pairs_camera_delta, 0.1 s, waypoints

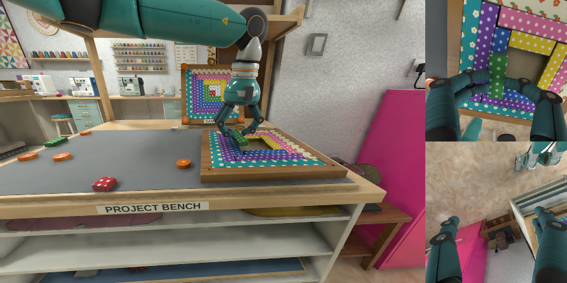R 458 -117 -84, 0 93 37, -95 -11 28, 126, tips 0 -75 146, 12 74 147, -12 74 147. L 68 -16 393, -3 90 44, 97 -8 22, 21, tips 0 21 130, 12 -17 131, -12 -18 131. Base. Head 18 22. Camera 194, 0 -93 -37

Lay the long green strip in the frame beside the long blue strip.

R: position x=+0 y=+0 z=+1 rotation rx=+0.2 ry=+0.0 rz=+0.2 index index_x=+0 index_y=+0 index_z=+0 | L: position x=+19 y=+1 z=+17 rotation rx=+0.8 ry=+9.2 rz=+3.2 grip=-15 thumb thumb_x=+0 thumb_y=-6 thumb_z=-3 index index_x=+0 index_y=+4 index_z=-2 middle middle_x=+0 middle_y=+4 middle_z=-2 | base forward=+0 left=+0 turn_left=+0.0 | head pan=-0.5 tilt=-0.1
